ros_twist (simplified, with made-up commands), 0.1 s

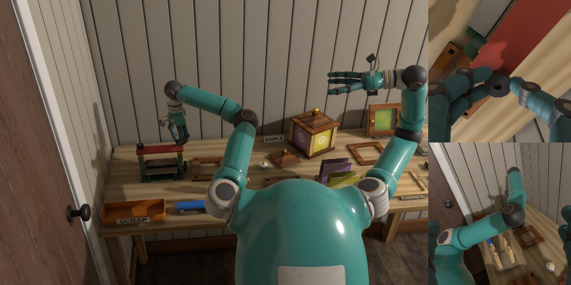R 311 -123 1294, 22 96 -19, 96 -25 -16, 126, tips 0 -75 146, 12 74 147, -12 74 147. L 515 407 949, 1 0 -100, 76 65 1, 18, tips 0 18 145, 12 -16 146, -12 -19 147. Base. Camera -812 234 1878, 81 2 -58, 0 -100 -3

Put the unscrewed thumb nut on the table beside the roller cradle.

right_twist: {linear: {x: 0.000, y: 0.000, z: 0.000}, angular: {x: 0.00, y: 0.00, z: 0.00}}
right_gripper: {position: 0.126}
right_thumb: {thumb_x: 0.000, thumb_y: 0.000, thumb_z: 0.000}
right_index: {index_x: 0.000, index_y: 0.000, index_z: 0.000}
right_middle: {middle_x: 0.000, middle_y: 0.000, middle_z: 0.000}
left_twist: {linear: {x: -0.004, y: -0.003, z: 0.010}, angular: {x: 0.03, y: 0.00, z: 0.20}}
left_gripper: {position: 0.004}
left_thumb: {thumb_x: 0.000, thumb_y: 0.000, thumb_z: 0.000}
left_index: {index_x: 0.000, index_y: 0.000, index_z: 0.000}
left_middle: {middle_x: 0.000, middle_y: 0.000, middle_z: 0.000}
cmd_vel: {linear: {x: 0.000, y: 0.000}, angular: {z: 0.00}}
